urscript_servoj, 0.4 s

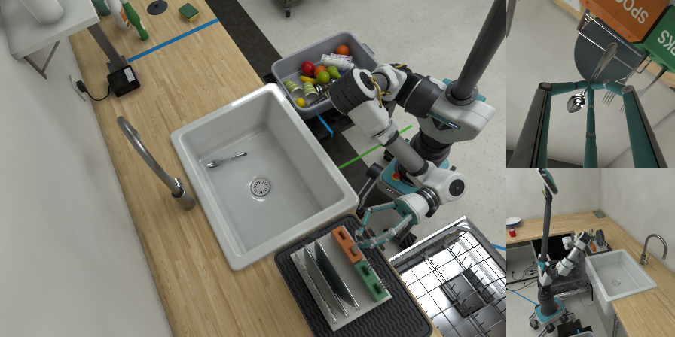R joints 150 4 -118 126 46 -110 42, 677 42 346, 96 -28 -1, 28 96 -2, 1, tips 0 -11 198, 3 4 199, -3 3 199. Torso joints 140. Base. Camera 950 82 1285, -24 -39 -89, -67 73 -14
servoj([2.6168, 0.0758, -2.0642, 2.2044, 0.8103, -1.9112, 0.7344])
rq_move(254)
set_thumb([0.000, -0.011, 0.198])
set_index([0.003, 0.004, 0.199])
set_middle([-0.003, 0.003, 0.199])
set_torso([0.140])
set_base([0.000, 0.000, 0.0000])

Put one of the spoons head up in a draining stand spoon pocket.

servoj([2.5796, 0.0734, -2.0759, 2.2117, 0.8112, -1.9029, 0.7371])
rq_move(198)
set_thumb([0.000, 0.014, 0.187])
set_index([-0.028, -0.015, 0.181])
set_middle([0.029, -0.017, 0.179])
